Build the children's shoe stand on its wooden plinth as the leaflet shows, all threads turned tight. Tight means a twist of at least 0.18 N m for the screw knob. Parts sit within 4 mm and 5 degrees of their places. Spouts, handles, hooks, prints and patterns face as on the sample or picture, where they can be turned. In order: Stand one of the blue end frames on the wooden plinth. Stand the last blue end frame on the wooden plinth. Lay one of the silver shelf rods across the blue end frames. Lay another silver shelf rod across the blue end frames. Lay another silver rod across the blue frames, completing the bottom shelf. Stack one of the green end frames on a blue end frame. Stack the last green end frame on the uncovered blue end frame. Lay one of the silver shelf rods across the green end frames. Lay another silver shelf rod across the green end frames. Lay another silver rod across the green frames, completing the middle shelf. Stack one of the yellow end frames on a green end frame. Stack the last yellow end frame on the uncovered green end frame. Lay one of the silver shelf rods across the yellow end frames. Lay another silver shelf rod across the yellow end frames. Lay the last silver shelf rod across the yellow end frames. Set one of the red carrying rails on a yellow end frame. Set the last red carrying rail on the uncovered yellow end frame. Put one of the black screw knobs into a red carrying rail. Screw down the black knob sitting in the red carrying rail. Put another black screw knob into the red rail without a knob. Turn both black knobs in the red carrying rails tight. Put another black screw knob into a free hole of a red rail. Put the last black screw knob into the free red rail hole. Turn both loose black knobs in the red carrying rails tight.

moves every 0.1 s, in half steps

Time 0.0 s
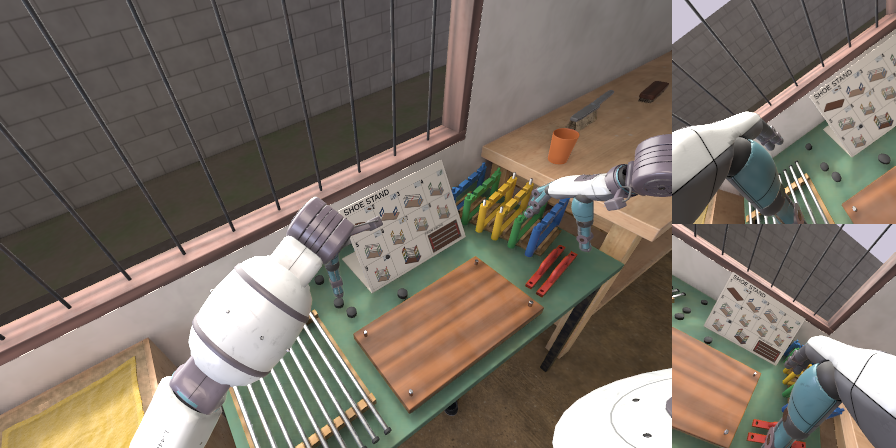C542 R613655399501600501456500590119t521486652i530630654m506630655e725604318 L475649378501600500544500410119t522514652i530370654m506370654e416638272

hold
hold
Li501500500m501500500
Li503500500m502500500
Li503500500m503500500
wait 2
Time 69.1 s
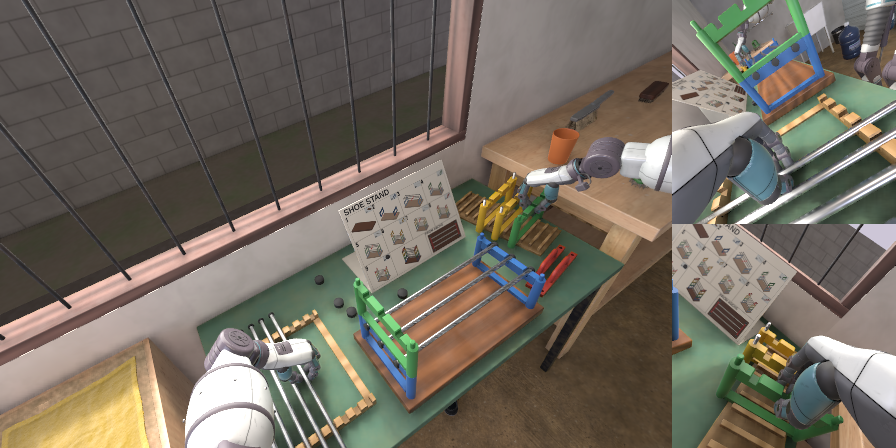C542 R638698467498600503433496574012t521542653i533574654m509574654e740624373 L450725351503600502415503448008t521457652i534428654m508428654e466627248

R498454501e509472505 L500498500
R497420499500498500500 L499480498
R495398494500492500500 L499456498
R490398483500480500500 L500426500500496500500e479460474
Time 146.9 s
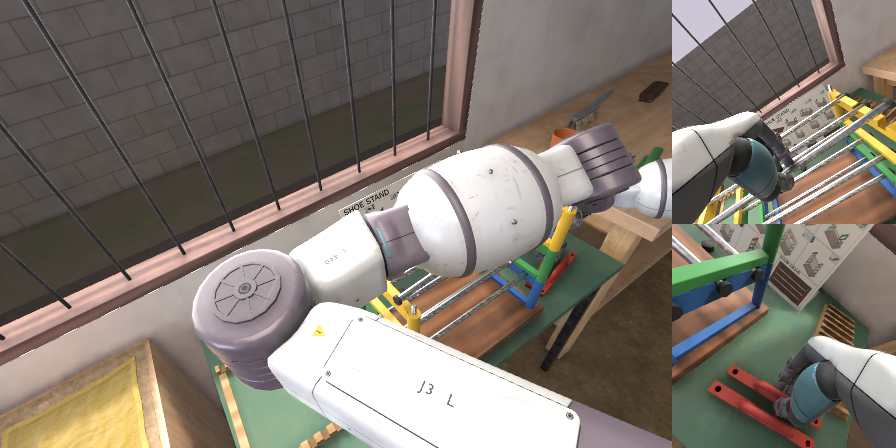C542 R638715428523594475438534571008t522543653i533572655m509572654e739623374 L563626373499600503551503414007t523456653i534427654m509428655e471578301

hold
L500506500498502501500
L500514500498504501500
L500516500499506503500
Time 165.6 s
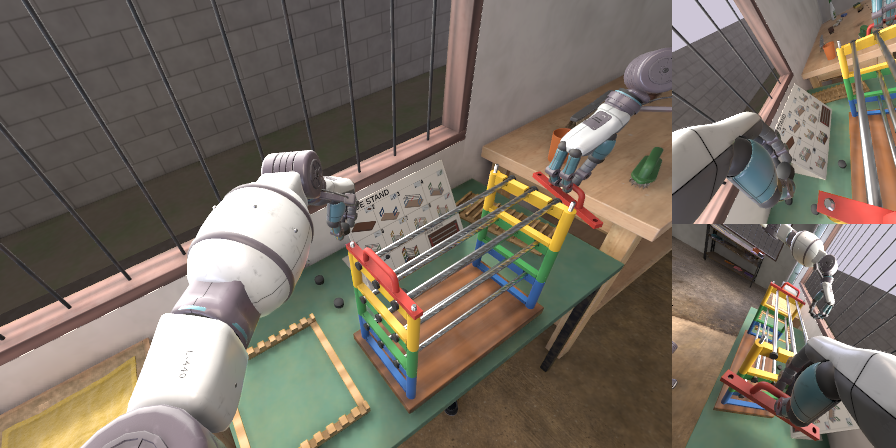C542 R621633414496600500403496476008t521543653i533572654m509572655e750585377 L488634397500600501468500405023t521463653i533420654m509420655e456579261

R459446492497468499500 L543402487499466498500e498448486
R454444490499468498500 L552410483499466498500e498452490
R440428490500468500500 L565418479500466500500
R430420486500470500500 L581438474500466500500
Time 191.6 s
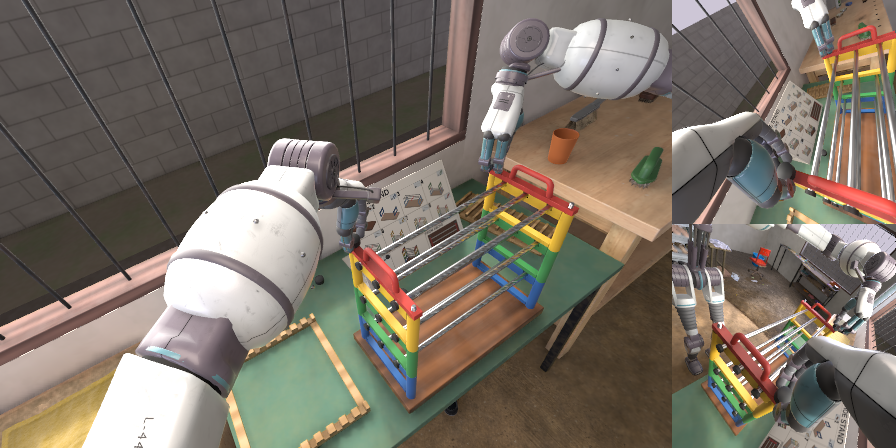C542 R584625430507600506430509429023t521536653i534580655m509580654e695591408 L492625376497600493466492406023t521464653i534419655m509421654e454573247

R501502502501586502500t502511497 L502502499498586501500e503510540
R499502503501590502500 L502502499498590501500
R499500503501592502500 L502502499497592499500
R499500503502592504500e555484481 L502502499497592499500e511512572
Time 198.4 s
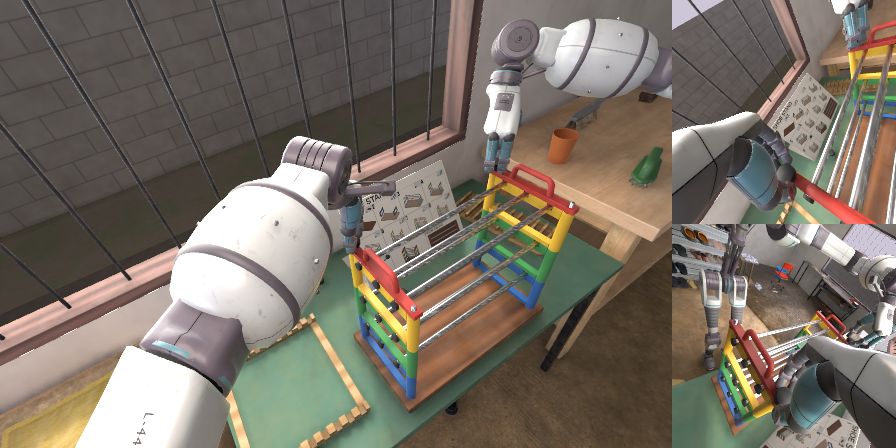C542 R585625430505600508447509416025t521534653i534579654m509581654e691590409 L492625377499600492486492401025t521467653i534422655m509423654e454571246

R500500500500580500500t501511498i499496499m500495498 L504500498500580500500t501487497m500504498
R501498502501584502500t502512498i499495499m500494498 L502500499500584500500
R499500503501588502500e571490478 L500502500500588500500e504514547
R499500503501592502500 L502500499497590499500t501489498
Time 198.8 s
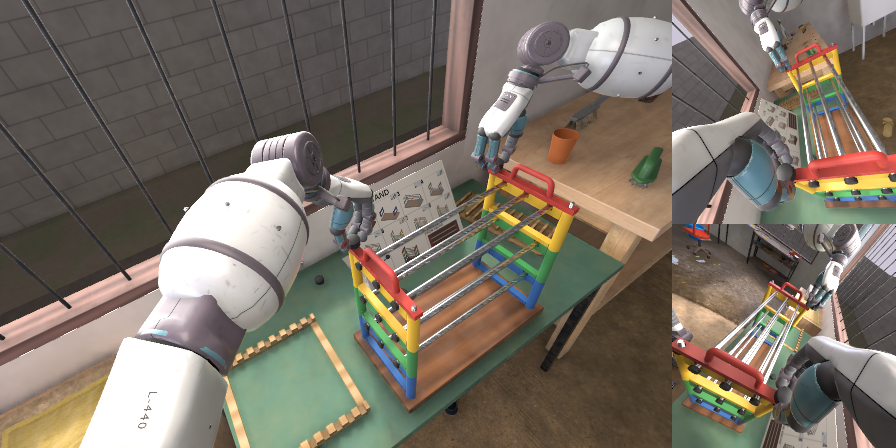C542 R585625430509600503409510461023t521536653i534578654m509580654e704589405 L492626376494600495433492426023t521466653i534422655m509423654e455574252

R501500502502592504500 L502500499498590501500
R501500502502588504500 L502500499498588501500e512510574
R501500502501586502500t501507498i499497499m500497499 L500500500498588501500t501493498i499505499m500503499
R501500502501584502500t500502500i500499500m500499500e521484493 L499500498498586501500t500498500i500501500m500501500e519500575
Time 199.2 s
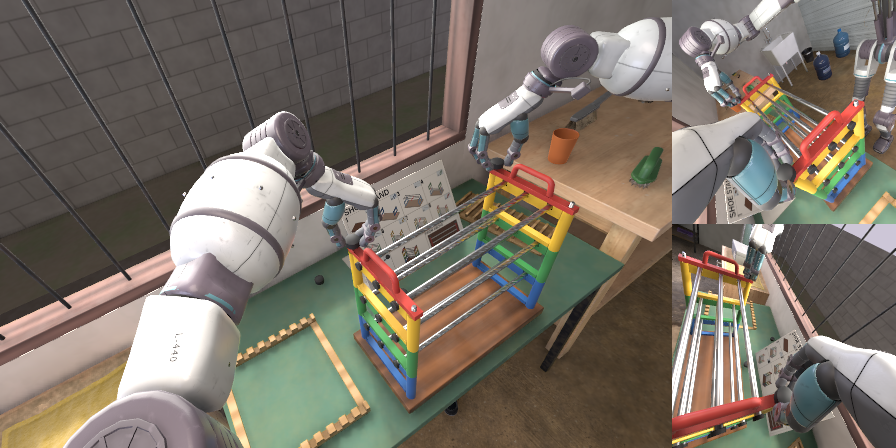C542 R585625430509600497403509523023t522536653i534578654m509580654e713586402 L493626376492600500402492481024t521466653i534422655m509422654e457576266

R500500500503574501500t500499500i500501500m500501500 L499500498498574501500t500501500i500499500m500499500
R500498500503548501500 L499500498496546502500
R500502500501522502500i500501500m500501500 L500502500497520503500i500499500m500499500
R500500500500502500500t500499500i500502500m500501500 L498500501499502503500t500501500i500499500m500498500
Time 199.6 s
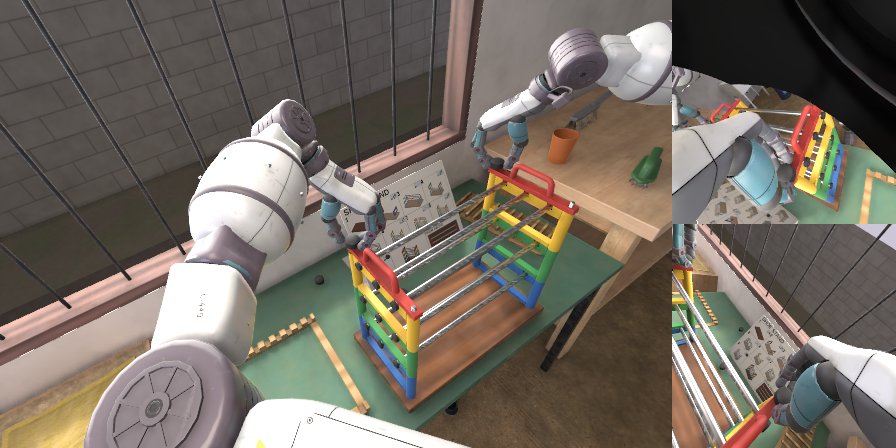C542 R585625430507600495418508557026t521533653i534579654m509581654e714584402 L493626376492600502402492517027t521468653i534420655m509421654e459577275

R499500498500484500500t500497500i500505500m500504500 L498500501499486503500t500503500i500496500m500496500
R499500498500458500500t501496500i500505500 L498500501498458501500t500504500
R499500498500436500500t501498500 L500500500500436500500t500502500e484494446
R500500500500422500500 L500500500502422499500t500499500i500497500m500497500
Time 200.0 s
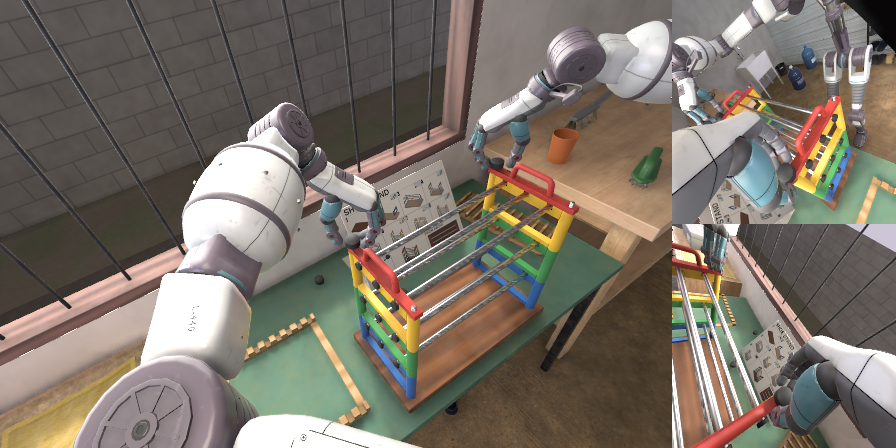C542 R585625430508600497406509534034t522530653i534584654m509585654e714585402 L493626376491600499401491491034t521471653i534417655m509418654e458576269

R499498498500416500500e476506509 L498500501502416499500
R499498498500410500500 L498498501502410499500t501498500
R499498498498408501500 L498498501502408499500
R501504497497408499500 L498502501502408499500e492482433
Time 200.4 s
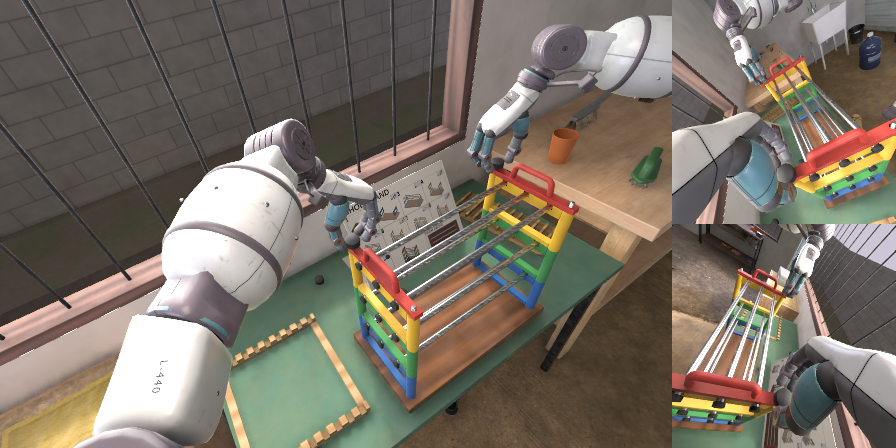C542 R585625430508600503404508472034t522530653i534585654m509585654e708588404 L493625376493600494425490435034t521469653i534414655m509415654e455574255

R500500500499412498500 L498502501502412499500
R500498500499414498500e429500524 L498496501504416500500
R499500498499418498500 L499500498503418501500
R499500498499420498500t500502500m500499500 L499500498503420501500t500499500i499502500e500482485
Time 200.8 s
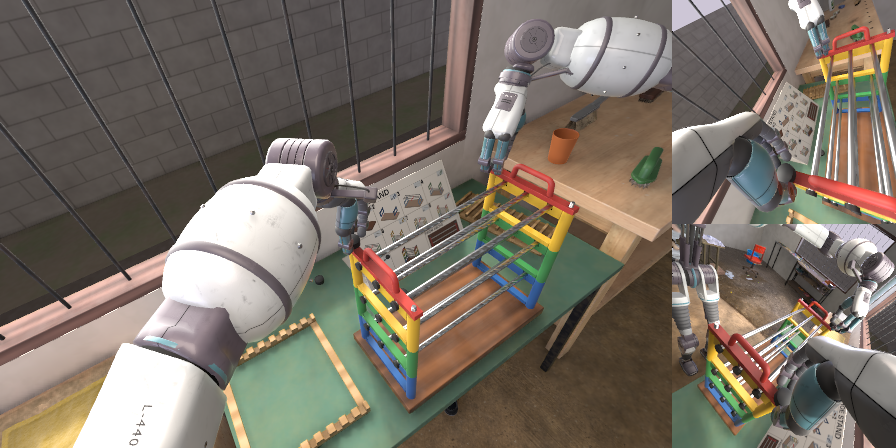C542 R585625430504600507438508422034t522530653i534585654m509585654e695589408 L492626376498600491476491403034t521469653i534414655m509415654e454571247

R500496500499440498500t500506500i500497500m500496500 L499496503503440501500t500496500i499505500m500504500
R500498500500468496500i500496500m500495500 L498498501503468501500t500495500i500506500
R502502499500488496500t499500500i500496500m500495500 Lt499500500i500506500m500504500
R500502500501498497500i500496500m500499500 L500500500t500501500i500506500m500504500
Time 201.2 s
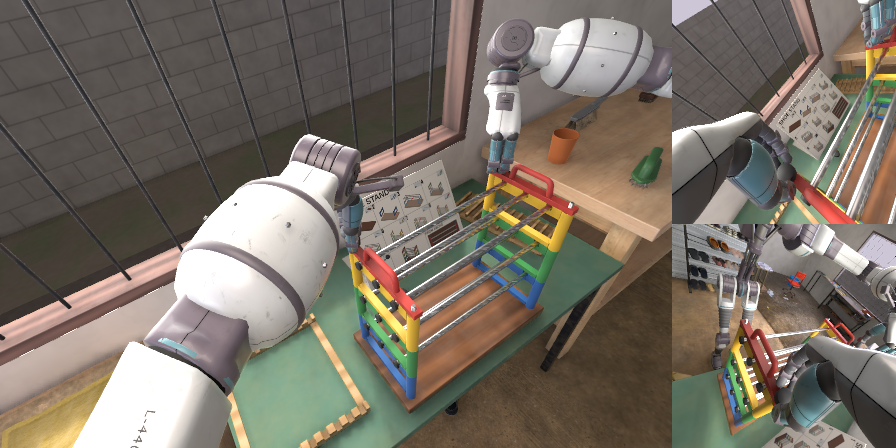C542 R585625430502600508463509407027t522534654i534581654m509581655e687589410 L492625377500600492504492400027t521467653i534420655m509419654e454569246

R500502500500504500500i500496501m500501500 L502502499500502500500i500501499m500504500
R500502500500508500500i500496500 L502502499500506500500m500504500
R500502500500526500500i500494500 L502502499500528500500t500498500i500502499m500499500
R498500501500552500500i500494500e544496491 L502502499500554500500t501494499i499506499m500501499
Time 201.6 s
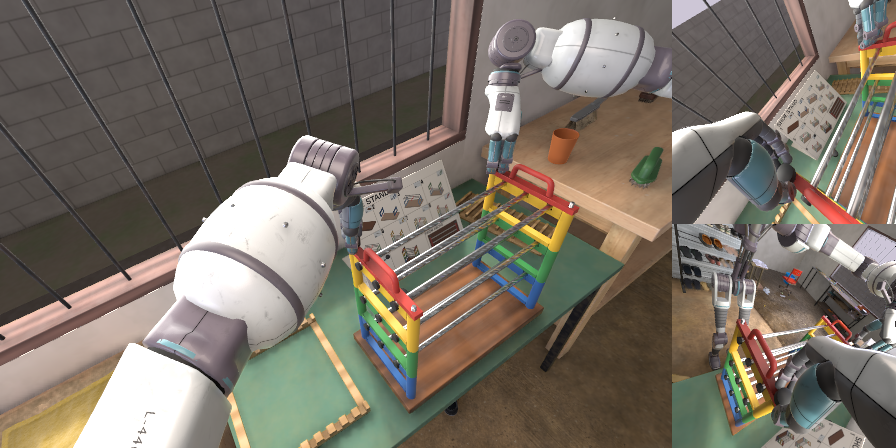C542 R585625430504600508456509411027t521532654i534576655m509582655e689590409 L492625377499600492496492400027t521468653i534421654m509422654e454569246

R500500500500572500500t500504499i499498499m500498499 L502502499500570500500t501491498i499507499m500503499
R501500502500578500500t501509498i499498498m500496498 L502500499500578500500t501490498i499507499m500504499e501510522
R499500503501582502500t502513497i499496498m500495498 L502502499500580500500t501489497i499507498m500505498
R499500503501586502500t502513497i499495498m500495498 L500500500498586501500i499508498
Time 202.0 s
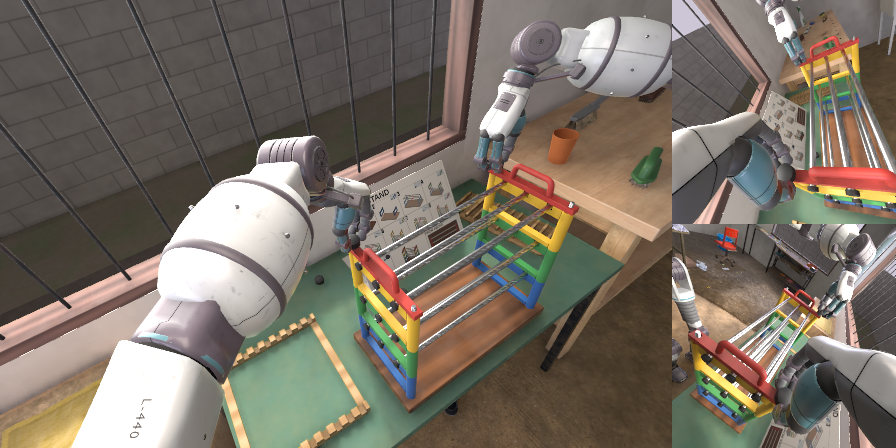C542 R585625430508600505416510447023t521534653i534576654m509581654e701588406 L493626376495600494446492416024t521466653i534422655m509422654e454572249

R499498503501590502500t501511498m499495499e566484476 L500500500498590501500e508516560
R499498503500592504500i498494498 L502500499497592499500t502489498i499507498
R501498502502590504500 L502500499497588499500e513508571
R501502502501586502500t501507498i499496499m500497499 L500502500498586501500t501492499i499504499m500503500
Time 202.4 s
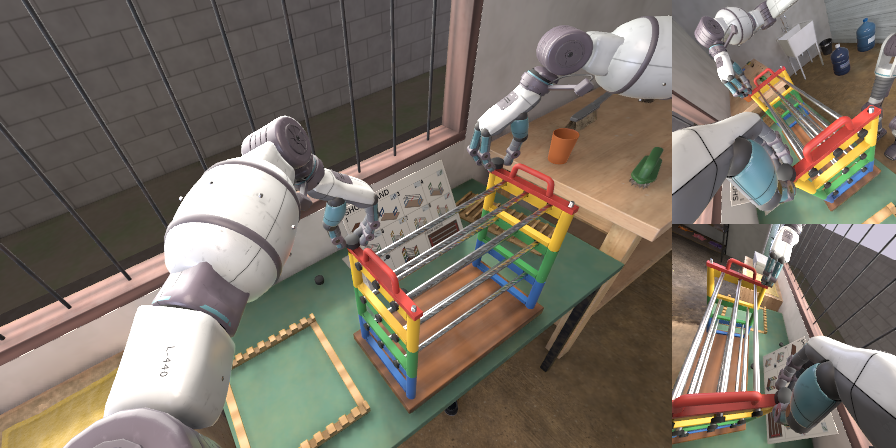C542 R585626430509600499401509509023t521535653i533576654m508580654e712585402 L493626376492600498406492466024t521467653i534423655m509423654e456575262

R501498502501584502500t500502500i500499500m500499500 L499500498499584503500t500498500i500501500m500501500
R501498502501574502500t500499500i501500500m500501500 L499500498498574501500t500500499i500499500m500499500e517498565
R500500500501548502500i500501500 L500502500496548502500t500501500
R500500500503520501500m500501500 L498500501497522503500i500499500m500499500
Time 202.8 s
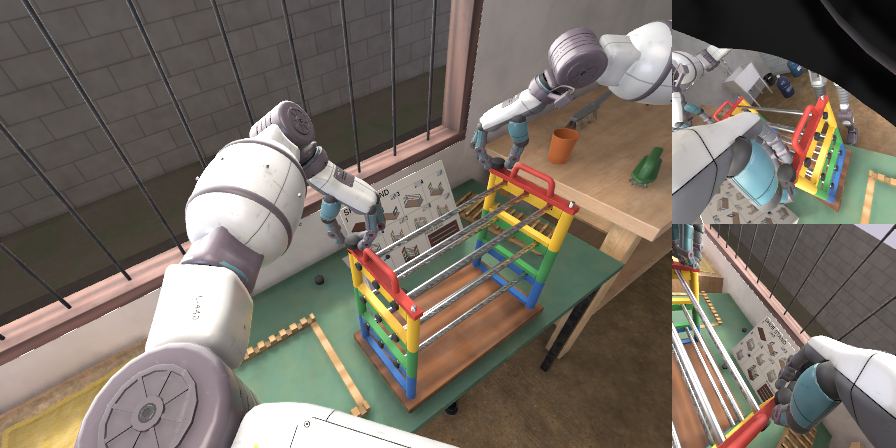C542 R585625430507600495417509555026t521533653i534577655m509581654e714584402 L493626376492600502401492515027t521468653i534421655m509422654e459576274

R499500498502502499500t500499500i500502500m500502500 L498500501499502503500t500501500i500499500m500498500
R499500498500486500500t500497500i500504500m500504500e502492499 L497500499499484503500t500503500i500496500m500495500
R497500499500458500500t501496500i500504500 L498502501498458501500
R500498500500434500500t500498500i500504500 L498500501500436500500i500497500m500496500
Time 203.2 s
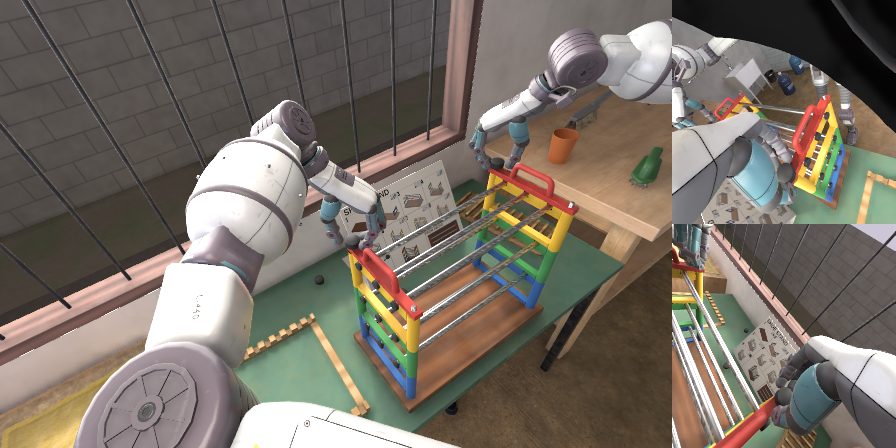C542 R585625430507600496411508546032t521530653i534580655m509585654e715583401 L493626376491600500401491504033t521471653i534418655m509418654e459575272

R499500498500420500500i500504500m501500500 L500500500502422499500t500499500i500497500e484494431
R499498498498416501500t500501500 L500498500502414499500t500498500
R499498498498412501500i500502500 L498496501502410499500
R501504497497408499500 L498502501502408499500m500499501e488486431
